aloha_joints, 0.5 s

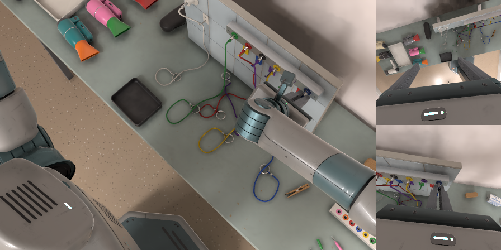R joints 104 20 -102 119 -128 82 -80, 652 -5 265, 71 7 -70, 10 -100 0, 8. L joints -18 136 33 81 133 -102 17, 518 453 555, 0 0 -100, 0 -100 0, 128. Torso joints 708. Base. Camera 220 -206 1185, 18 33 -93, 77 -63 -7
[-0.312, 2.382, 0.584, 1.408, 2.318, -1.786, 0.294, 1.00, 1.820, 0.350, -1.784, 2.083, -2.229, 1.430, -1.391, 0.07, 0.708, 0.000, 0.000, 0.000]

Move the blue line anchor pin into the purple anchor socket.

[-0.312, 2.381, 0.584, 1.408, 2.318, -1.786, 0.293, 1.00, 1.827, 0.334, -1.774, 2.182, -2.219, 1.504, -1.305, 0.00, 0.708, 0.000, 0.000, 0.000]
